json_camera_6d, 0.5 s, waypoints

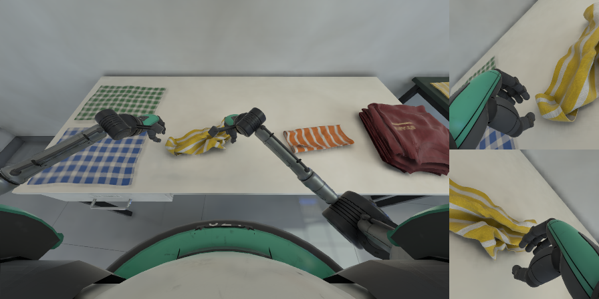R 25 -56 620, -1 51 86, -29 -82 49, 33, tips 15 23 124, 21 70 126, 4 71 125, -13 72 122, -28 73 109. L -261 -56 607, 0 50 87, -10 86 -50, 25, tips 16 -28 123, 21 -67 125, 4 -69 125, -13 -72 122, -28 -74 109. Base. Head 0 54. Camera 1369, 0 -54 -84
{"right": {"position": [0.025, -0.056, 0.620], "rotation": [-0.957, 0.245, -0.154, -0.289, -0.823, 0.489], "gripper": 0.033, "thumb": [0.015, 0.023, 0.124], "index": [0.021, 0.070, 0.126], "middle": [0.004, 0.071, 0.125], "ring": [-0.013, 0.072, 0.122], "little": [-0.028, 0.073, 0.109]}, "left": {"position": [-0.261, -0.056, 0.607], "rotation": [0.995, 0.085, -0.051, -0.100, 0.862, -0.496], "gripper": 0.025, "thumb": [0.016, -0.028, 0.123], "index": [0.021, -0.067, 0.125], "middle": [0.004, -0.069, 0.125], "ring": [-0.013, -0.072, 0.122], "little": [-0.028, -0.074, 0.109]}, "base": [0.000, 0.000, 0.000], "head": [-0.001, 0.949]}

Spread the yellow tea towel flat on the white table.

{"right": {"position": [0.013, -0.053, 0.624], "rotation": [-0.957, 0.244, -0.155, -0.289, -0.825, 0.486], "gripper": 0.034, "thumb": [0.015, 0.023, 0.124], "index": [0.021, 0.071, 0.126], "middle": [0.004, 0.070, 0.125], "ring": [-0.013, 0.072, 0.122], "little": [-0.028, 0.074, 0.109]}, "left": {"position": [-0.269, -0.054, 0.609], "rotation": [0.995, 0.085, -0.054, -0.101, 0.861, -0.498], "gripper": 0.034, "thumb": [0.015, -0.023, 0.125], "index": [0.021, -0.071, 0.125], "middle": [0.004, -0.071, 0.125], "ring": [-0.013, -0.072, 0.122], "little": [-0.028, -0.074, 0.109]}, "base": [0.000, 0.000, 0.000], "head": [-0.001, 0.949]}
